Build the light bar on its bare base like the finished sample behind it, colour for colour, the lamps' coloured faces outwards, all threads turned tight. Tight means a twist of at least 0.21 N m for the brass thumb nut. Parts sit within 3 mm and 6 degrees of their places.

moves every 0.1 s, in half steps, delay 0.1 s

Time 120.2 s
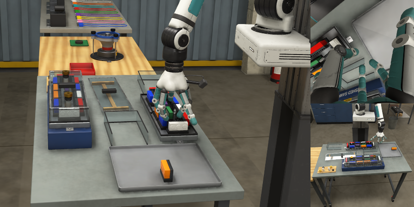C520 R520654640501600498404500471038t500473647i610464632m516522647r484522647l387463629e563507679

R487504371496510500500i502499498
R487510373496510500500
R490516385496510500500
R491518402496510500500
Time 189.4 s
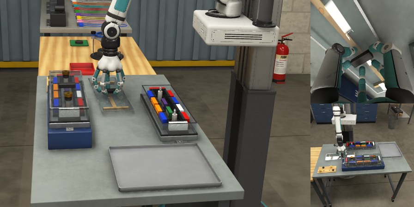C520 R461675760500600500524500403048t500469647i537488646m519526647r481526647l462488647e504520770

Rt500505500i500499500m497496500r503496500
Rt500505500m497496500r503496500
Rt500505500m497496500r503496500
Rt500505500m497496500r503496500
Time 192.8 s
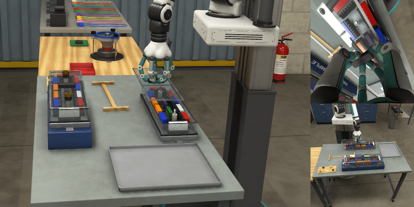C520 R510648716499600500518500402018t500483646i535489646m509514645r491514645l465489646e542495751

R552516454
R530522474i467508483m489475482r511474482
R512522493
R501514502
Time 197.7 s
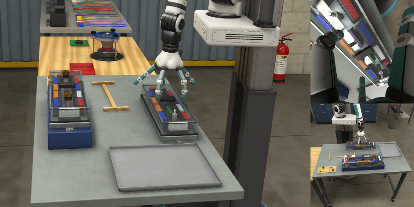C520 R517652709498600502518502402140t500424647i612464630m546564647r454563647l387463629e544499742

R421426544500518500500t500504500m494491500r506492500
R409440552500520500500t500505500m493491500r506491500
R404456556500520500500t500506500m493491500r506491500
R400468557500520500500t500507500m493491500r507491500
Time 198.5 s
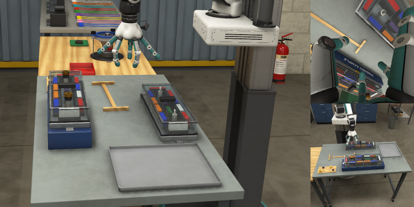C520 R478634730500600501491501400094t500440647i612464631m530542647r469542647l387463629e537493762

R410496553500512500500t500508500m493491494r507491494
R413498552500510500500t500509499m494491489r507491490
R415498551501510502500t500510499m494491488r506491488
R419500550501508502500t500511495m494492492r506492491
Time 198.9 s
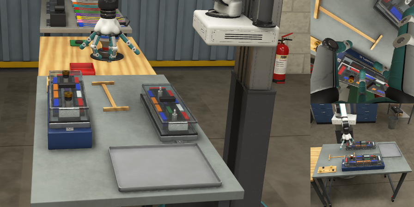C520 R458633741500600501483501401066t500451647i612464631m521530638r479530639l387463629e527498766

R418502548501506502500t500511492m497496497r503495496
R422506546501506502500t500511489m498497499r502496499
R424508545498506501500t500510491m498496500r502496500
R427512544t500510495r502497500
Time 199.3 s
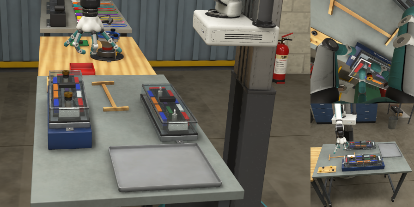C520 R440634751500600501478501402046t500466636i612464631m517524633r483523633l387463629e517505769

R429516543501502502500t500503501i501499499m498497499r502498499l501500501
R433520541501502502500t500495503m499499500r501500500
R435522541500504500500t500497499
R438528539t500503497i501500499
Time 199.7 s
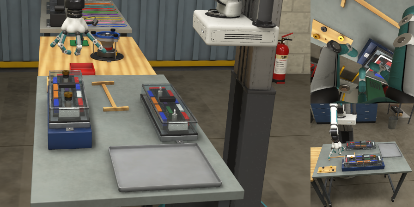C520 R422639760501600500476501403040t500468635i612463630m515521633r485521633l388463630e505518774

R441536536t500505496m500501499r499501499
R448542531t500504499m500501500r499500500l499500499
R453544528t500503500i502499498m500500499r500499500
R459548526499502503500i502499498m500499500
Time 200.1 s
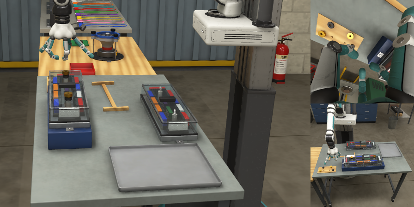C520 R412647766501600500475501403038t500473632i611464631m515521633r484522632l388463630e498528776

R464552524t500501500
R473552518
R481550512
R487548510
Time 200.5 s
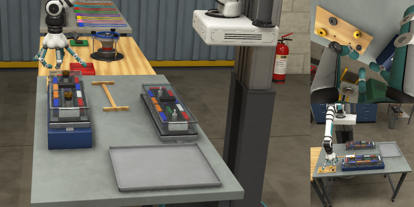C520 R404659771501600500474500403036t500474633i613463629m515521632r485521632l388464630e492541778

R489544509m500501500
R494538507
R498534505
R499530503
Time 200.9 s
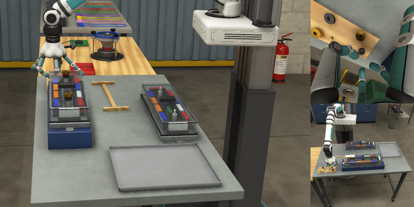C520 R402668772500600500474500403036t500474633i613463629m515521632r485521632l388464630e489551778

R499526503
R501522502
R501514502
R503512501
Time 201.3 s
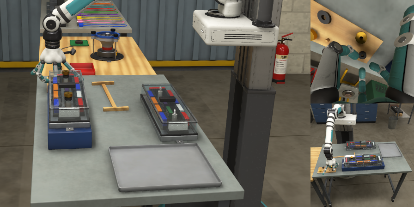C520 R401674772500600500474500403036t500474633i613463629m515521633r485521632l388464630e488557779

R503508501
R501504502
hold
hold
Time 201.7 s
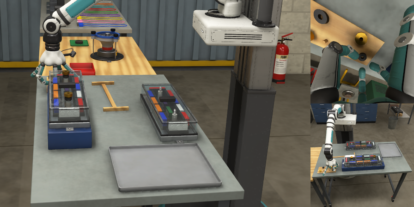C520 R401676772500600500474500403036t500474633i613463629m515521633r485521632l388464630e488558778

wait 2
R504512500
R505524502
R505530502
R503522501t500502500m499499500r501499500l499500499
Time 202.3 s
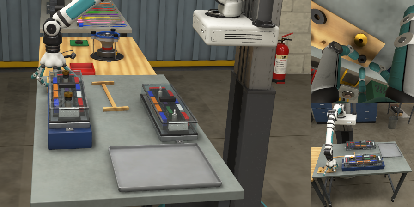C520 R401679772500600500474500403036t500474633i613463629m515521633r485521632l388464630e487561778

R503512501t500505500m497496500r503496500
Rt500508500m495493500r505493500
Rt500504500m497496500r503496500
R503500501t500504500m497496500r503496500
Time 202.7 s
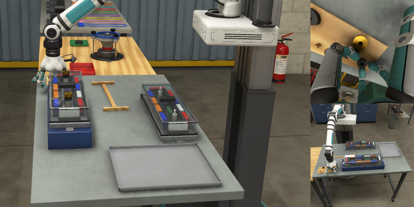C520 R401682772500600500474500403027t500479633i613463629m513518633r487517633l389464631e487563778

Rt500500499m500499500r501500500
Rt500502499i498501502m499499499r501498499l499500499
Rt500503498i494502505m499498498r502497498l503501503
R503496501t500503498i493502506l506502505
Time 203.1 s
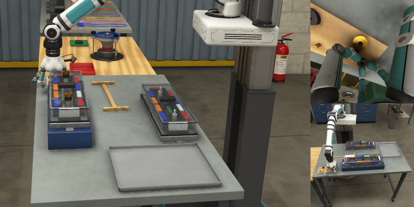C520 R401682772500600500474500403021t500481632i612464630m511515632r489515632l390464632e487563778

R503484501t500503498i494502505l507502505
R503464501i494502505l506502505
R509438501i494502505m498498499l506502504
R521422498500498500500i494502504r502497498l506502504
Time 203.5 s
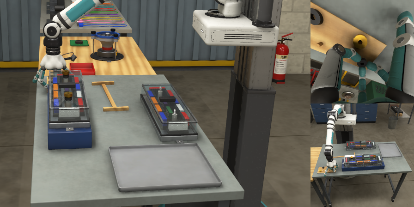C520 R402679772500600500474500403020t500482632i605466636m511515632r489515632l397467637e487560778

R543414488
R568414480500496500500i497501502m499498499l504501502
R591426474499494498500i495502503l504501502
R609442469499494498500l504501502
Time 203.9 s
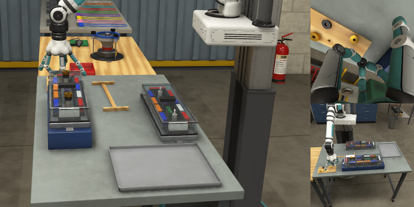C520 R410662769499600500476500403020t500482632i599468640m510514632r489515632l403469641e493538777

R620460466501492497500l504501502
R628472463501490497500i497501501l504501502
R630482462499490498500
R631490462499488498500i497501501r501496498l503501501
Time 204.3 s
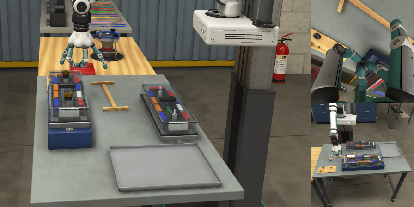C520 R435652762500600500482500402020t500482632i594470643m510514632r489515632l408470644e506516774

R631496462499486498500i496501502
R632498464499484498500
R632500464499484498500
R631502462499482498500
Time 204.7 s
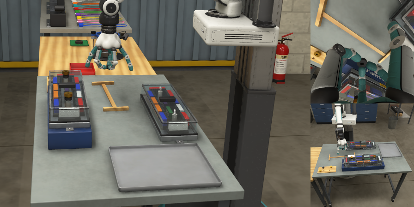C520 R463651753500600500492500400020t500482632i590471645m510514632r489514632l411471645e519504769

R630504462499478498500
R628506463500476500500
R620512466500476500500
R609516471499476498500
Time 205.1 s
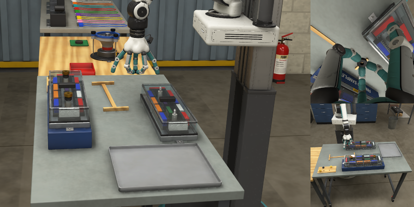C520 R491652745499600500507500400020t500482632i589471645m510514632r489514632l411471645e531497763

R589522475499478498500
R568528482499482498500
R544530490499488498500
R520526496497494499500
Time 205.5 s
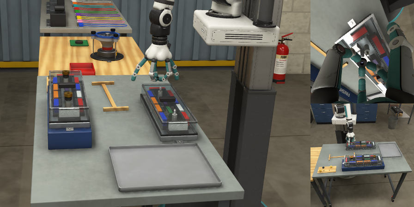C520 R511657739500600501524501403020t500482632i589471645m510514632r489514632l411471645e535497756

R506518500
hold
R501500502500500500500
hold
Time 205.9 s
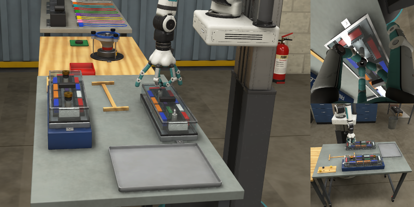C520 R514661739500600500526500403020t500482632i589471645m510514632r489514632l411471645e533499753

hold
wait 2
R500500500
R498502501
R501504502
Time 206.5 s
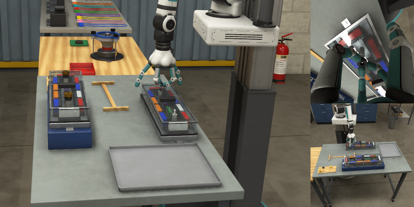C520 R514661738500600500526500403020t500482632i589471645m510514632r489514632l411471645e532499753

R502506504
R503508503
R501510502
R501510502
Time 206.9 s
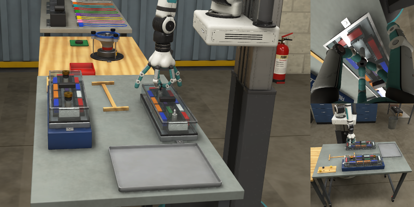C520 R513663738500600500526500403020t500482632i589471645m510514632r489514632l411471645e531501752

R501510502
R503510503
R503510501
R501506502
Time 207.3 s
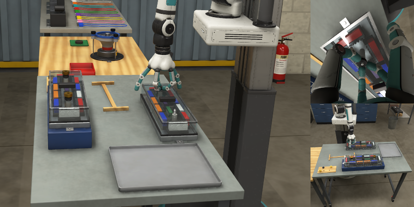C520 R513665738500600500526500403020t500482632i589471645m510514632r489514632l411471645e529503750

hold
hold
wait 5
R502498504t500502499m499499499r501498498
Rt500501500m500499500r500499500
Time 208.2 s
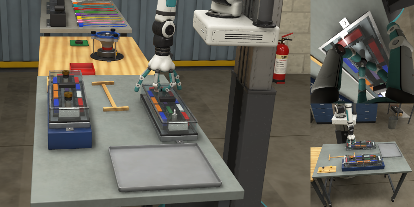C520 R513666738500600500526500403020t500482632i589471645m510514632r489514632l411471645e528504750

Rt500499500m501500500r500501500
Rm501501500r500501500
Rt500499500r499501500
R501496502t500499500m501501500
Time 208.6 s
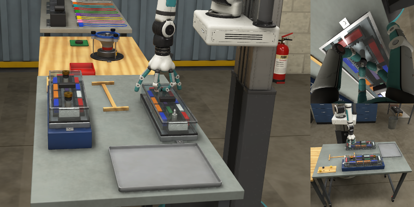C520 R513666738500600500526500403022t500481632i589471645m511515632r489515632l411471645e528503750

R501482502t500496500m502503500r497503500
R496466506t500499500m501501500r499501500
R474458520501508502500t500496500i510497495m503504500r498504500l490497495
R448458537501516502500t500496500i513496492m503504500r498503500l487496492
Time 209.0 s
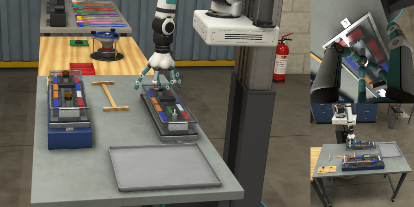C520 R513663739500600500526500403027t500478632i589471645m512517632r487517632l411471645e531501752

R418466552500520500500i513496492r498503500l487496492
R397476563500524500500i513496491l488496491
R386484570500524500500i511497492l491497493
R385488573500520500500i508497493l493498495
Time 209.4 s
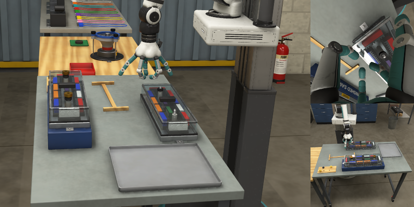C520 R496656749500600500512500401035t500474632i604466636m515521632r485520632l396466636e529498764

R385492573500518500500l496499497
R385494573501516502500l496499497
R383498573503512501500
R384498575503510501500i501500499
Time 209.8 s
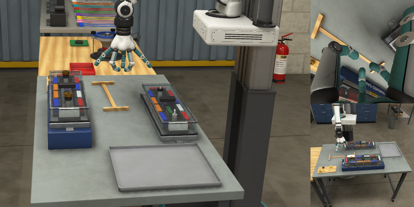C520 R471654764500600499498499400036t500474632i612463630m515521632r485521632l389464631e520502774

R386500574501508502500
R385502573501506502500
R385506573
R385510573501502502500
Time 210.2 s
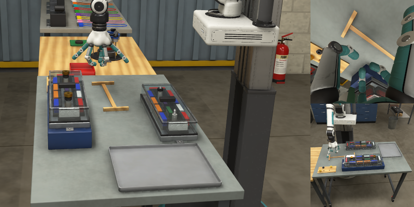C520 R445654779501600500492500400036t500474632i613463629m515521632r485521632l387463629e509512782

R386518570
R392528568
R404542560
R422552551
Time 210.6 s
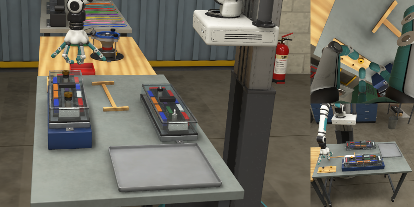C520 R420659795501600500491500400036t500474632i613463629m515521632r485521632l387463629e497529790

R447558533501498502500
R470558517
R487546505
R496530502
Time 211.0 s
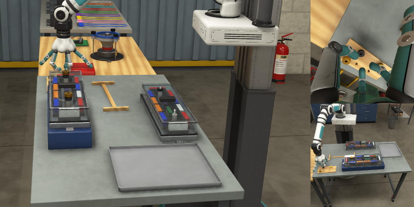C520 R408671803501600500492500400036t500474632i613463629m515521632r485521632l387463629e490548794

R500514500
hold
R502498499
hold
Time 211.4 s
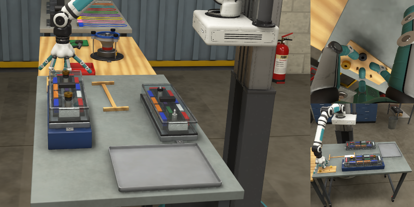C520 R407675803500600500492500400036t500474632i613463629m515521632r485521632l387463629e489552794

hold
hold
hold
R504496498
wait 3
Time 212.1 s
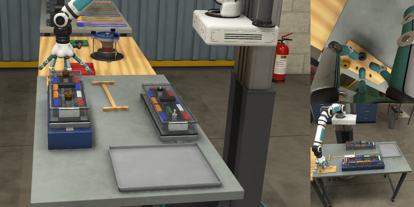C520 R407675802500600500492500400036t500474632i613463629m515521632r485521632l387463629e489552794

R503512501
R503526501
R503530501
R503524501t500501500m499499500r501499500
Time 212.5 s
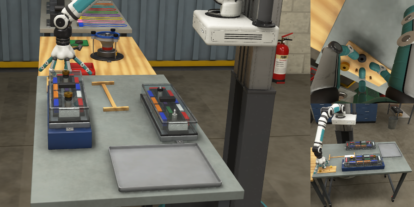C520 R407678802500600500492500400036t500474632i613463629m515521632r485521632l387463629e489554794

R503512501t500505500m497496500r503496500
Rt500508500m495494500r505493500
Rt500504500m497497500r503496500
Rt500504500m497496500r503496500
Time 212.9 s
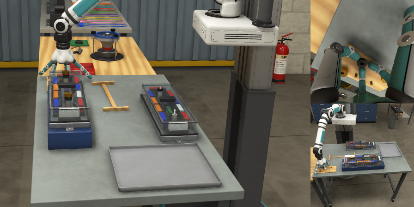C520 R407682802500600500492500400027t500479632i613463629m513518632r487517633l387463629e488557794

Rt500504500m498496500r502497500
Rt500501499i499500501m500499499r501499499
Rt500502497i496501504m499499498r502497497l503501503
R502496499i494502505l507502506
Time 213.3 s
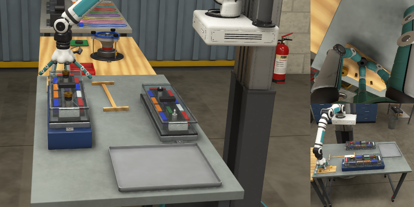C520 R407681802500600500492500400021t500482633i613463629m511515633r489515633l387463629e488557794

R502482499t500504498i494502505m498498499r502496498l507502506
R504464498t500503499i494502505l506502505
R513440490i494502505l506502505
R525424476i494502504l506502505
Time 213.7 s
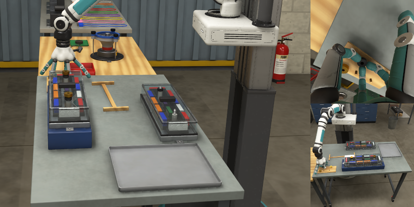C520 R407678802500600500492500400020t500482632i606465635m510514632r490514632l394466635e489554794

R546420450i494502504l506502504
R569428427i494502504l503501502
R584442412i493502504l502500501
R592458405499498498500l503501502
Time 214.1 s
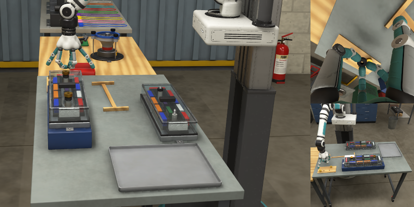C520 R416662792500600500492500400019t500482632i599468640m510514632r490514632l401468640e495533789

R595472401499496498500
R595478401499494498500i496502502m499499499
R595484401499494498500
R595488401500492500500i496501502
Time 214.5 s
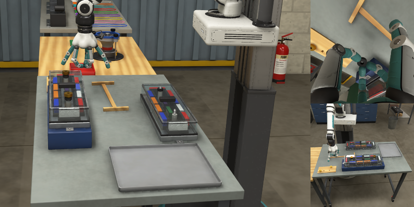C520 R439655768500600501495501400019t500482632i592470644m510514632r490514632l404469642e507514775

R597492400498490501500
R597494400497488499500
R595498401499488498500
R595498401499486498500
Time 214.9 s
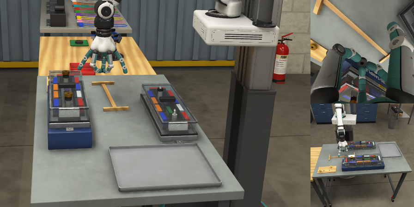C520 R457654749499600500501500400019t500482632i589471645m510514632r490514632l404469642e515508766

R597498400499484498500
R595498401497484499500
R595500401497482499500
R594500399499480498500
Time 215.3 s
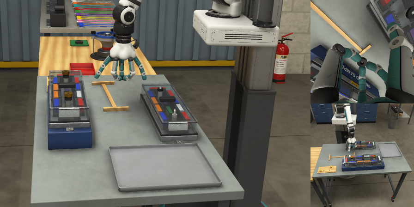C520 R478654727500600501512501401019t500482632i589471645m510514632r490514632l404469642e524504754

R596500398499480498500
R597502400497480499500
R595504401497482499500
R593506402499482498500
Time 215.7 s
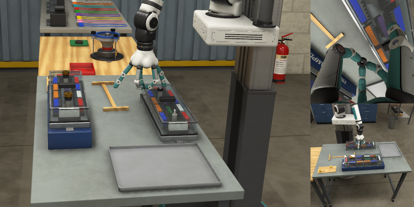C520 R499654705500600501527501404019t500482632i589471645m510514632r490514632l404469642e535504743

R587508409499482498500
R578510417497486499500
R565512433497490499500
R550514448498492501500
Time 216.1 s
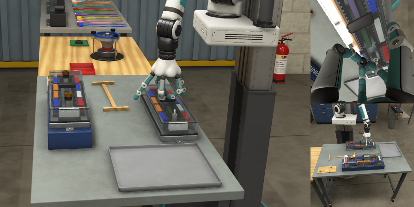C520 R517656685500600501538501408019t500482632i589471645m510514632r490514632l404469642e544507731

R532518467500494500500
R515518483
R505512496m500499500r501496497
R501502502497500499500
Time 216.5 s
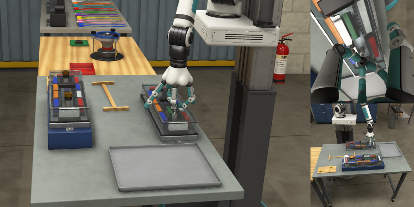C520 R525660677500600501542501409019t500482632i589471645m510514632r490514632l404469642e548511725

hold
hold
hold
hold
hold
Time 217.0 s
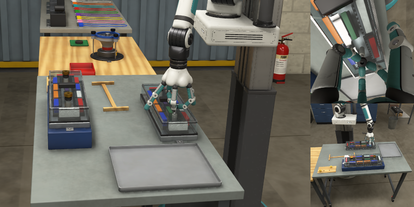C520 R525661677500600500542500409020t500482632i589471645m510514632r489514632l404469642e547511725

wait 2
R501500502
R500504500
R500506500
R501508502501500502500
R502510504
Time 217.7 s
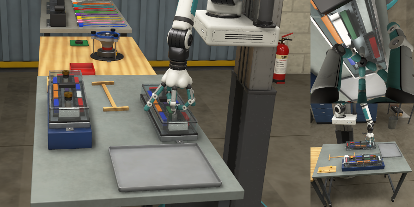C520 R525662676500600500542500409020t500482632i589471645m510514632r489514632l404469642e547512725

R502510504
R501510502
R501510502
R501510502t500504497m498499499r502497498
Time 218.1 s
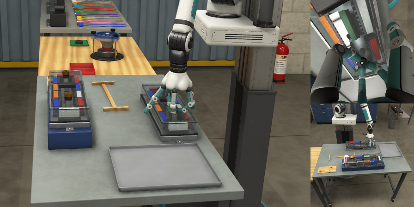C520 R525665677499600500542501409020t500482632i589471645m511514632r489514632l404469642e547514723

R501506502
R501502502
hold
hold
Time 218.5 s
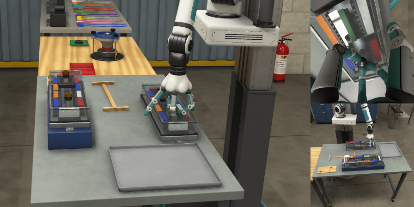C520 R525666677499600500542501409019t500482632i589471645m510514632r490514632l404469642e546514722

R501496502t500502499r501497499
Rt500501500m500499500r500499500
Rt500499500m500501500r500500499
Rr500501500
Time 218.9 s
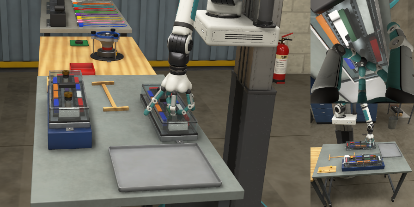C520 R525666677499600500542501409020t500482632i589471645m510514632r489514633l404469642e546514722

Rt500499499m501501499r500501499
R501496502m501501500r499501500
R501488502t500497500m502503500r498503500
R501478502t500496500m502503500r498503500
